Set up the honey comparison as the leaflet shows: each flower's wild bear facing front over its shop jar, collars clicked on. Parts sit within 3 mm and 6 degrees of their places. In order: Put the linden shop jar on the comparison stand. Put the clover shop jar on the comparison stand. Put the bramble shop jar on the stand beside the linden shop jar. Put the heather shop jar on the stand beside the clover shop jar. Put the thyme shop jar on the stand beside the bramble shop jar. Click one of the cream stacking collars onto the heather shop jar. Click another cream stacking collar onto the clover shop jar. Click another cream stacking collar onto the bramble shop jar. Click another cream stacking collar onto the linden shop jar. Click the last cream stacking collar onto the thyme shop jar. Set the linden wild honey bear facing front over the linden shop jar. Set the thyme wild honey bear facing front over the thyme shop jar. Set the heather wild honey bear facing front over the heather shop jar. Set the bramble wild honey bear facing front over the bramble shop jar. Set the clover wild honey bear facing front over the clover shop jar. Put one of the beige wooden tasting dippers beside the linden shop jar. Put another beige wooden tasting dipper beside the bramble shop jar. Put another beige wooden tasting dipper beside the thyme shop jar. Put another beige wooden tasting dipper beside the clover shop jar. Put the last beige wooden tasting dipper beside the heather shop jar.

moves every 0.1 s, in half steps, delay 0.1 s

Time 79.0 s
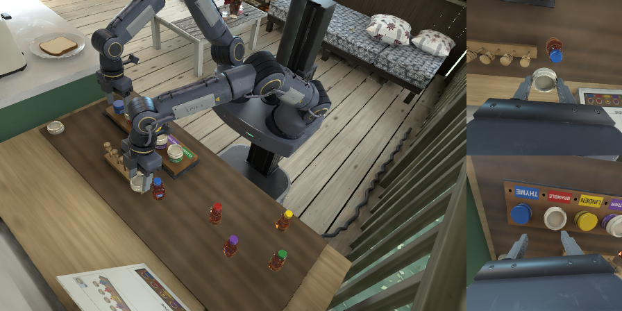C549 R421671443497600496585500448069e471576497 L456669368486598484575499434051e535598407

R383498479485528511500 L486478614
R384498478486526512500 L486492609e498478540
R384500478488526511500 L486498609e495484540
R384504478488526511500 L486498609e491486544
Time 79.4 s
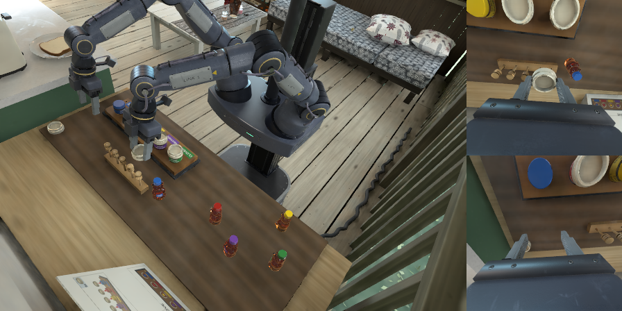C549 R397672438489599488574500433069e462585492 L453665391487598484575499434051e535590418

R383522479489526513500 L485498612e488490553
R388542481490526515500 L485500607
R405564482491522512500 L486506609
R428570486492516511500 L486512605
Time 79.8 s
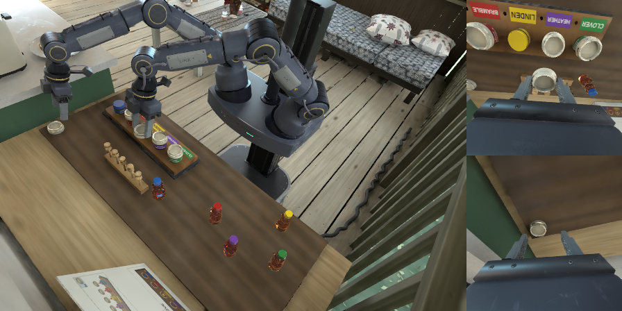C549 R373678434479596484561500420069e452601485 L449666413487598484575499434051e533588428

R461556492495510507500 L489530591
R486532496 L494548570
R499510498 L499546542
R502502499 L500530516501500502500
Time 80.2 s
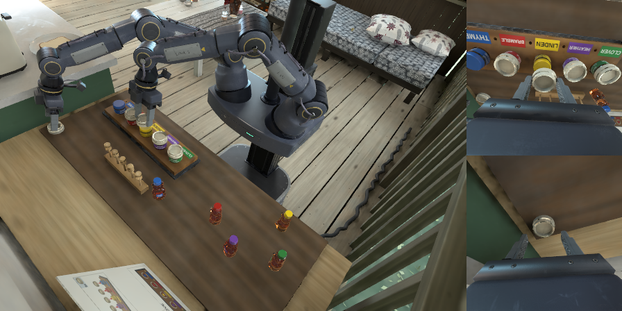C549 R365688433475595483556500417069e446613481 L447673431487598484575499434051e529589437

L501514502
hold
L503500501
L503500501
hold
